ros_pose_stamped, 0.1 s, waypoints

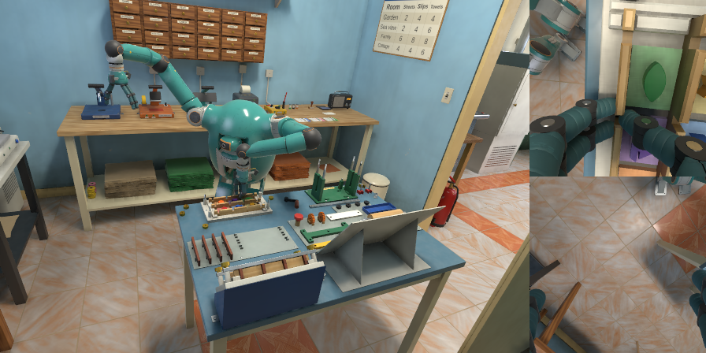R 373 -481 407, 0 0 -100, 0 100 0, 126, tips 0 -75 146, 12 74 147, -12 74 147. L 362 117 46, -6 -4 -100, 79 61 -7, 1, tips 0 10 145, 12 -8 146, -12 -8 146. Base. Camera 1600 472 805, -88 -17 -45, -24 97 9
right_pose: {position: {x: 0.3727, y: -0.4815, z: 0.4074}, orientation: {x: 0.000, y: 1.000, z: 0.001, w: 0.000}}
right_gripper: {position: 0.1261}
right_thumb: {thumb_x: 0.0000, thumb_y: -0.0749, thumb_z: 0.1456}
right_index: {index_x: 0.0115, index_y: 0.0736, index_z: 0.1467}
right_middle: {middle_x: -0.0115, middle_y: 0.0736, middle_z: 0.1467}
left_pose: {position: {x: 0.3615, y: 0.1174, z: 0.0463}, orientation: {x: -0.443, y: -0.896, z: 0.033, w: 0.018}}
left_gripper: {position: 0.0006}
left_thumb: {thumb_x: 0.0000, thumb_y: 0.0097, thumb_z: 0.1445}
left_index: {index_x: 0.0115, index_y: -0.0076, index_z: 0.1463}
left_middle: {middle_x: -0.0115, middle_y: -0.0084, middle_z: 0.1461}
base: {forward: 0.0000, left: 0.0000, turn_left: 0.000}

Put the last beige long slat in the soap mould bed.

right_pose: {position: {x: 0.3726, y: -0.4814, z: 0.4079}, orientation: {x: 0.000, y: 1.000, z: 0.000, w: 0.000}}
left_pose: {position: {x: 0.3614, y: 0.1180, z: 0.0448}, orientation: {x: -0.443, y: -0.896, z: 0.032, w: 0.019}}
left_gripper: {position: 0.0003}
left_thumb: {thumb_x: 0.0000, thumb_y: 0.0108, thumb_z: 0.1445}
left_index: {index_x: 0.0115, index_y: -0.0087, index_z: 0.1463}
left_middle: {middle_x: -0.0115, middle_y: -0.0095, middle_z: 0.1461}
base: {forward: 0.0000, left: 0.0001, turn_left: 0.001}
